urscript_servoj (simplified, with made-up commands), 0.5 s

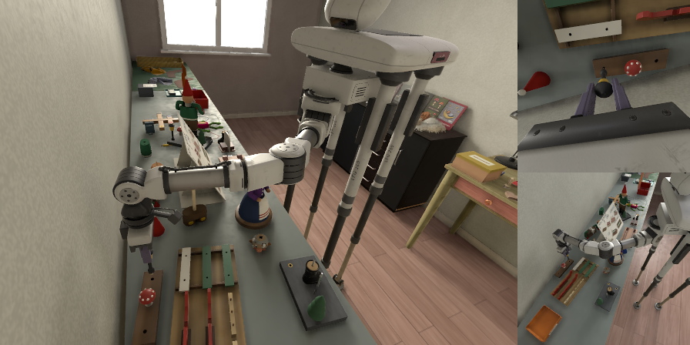R joints -33 93 96 61 -96 -86 -5, 896 35 138, 0 0 -100, 38 93 0, 29. Torso joints 690. Base. Camera 989 536 716, -56 -62 -55, -78 62 9
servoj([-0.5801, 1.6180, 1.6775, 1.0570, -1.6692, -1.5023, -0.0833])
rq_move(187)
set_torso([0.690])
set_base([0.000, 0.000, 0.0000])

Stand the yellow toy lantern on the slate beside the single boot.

servoj([-0.9216, 1.7366, 1.6205, 1.5218, -1.7433, -1.5326, -0.2053])
rq_move(198)
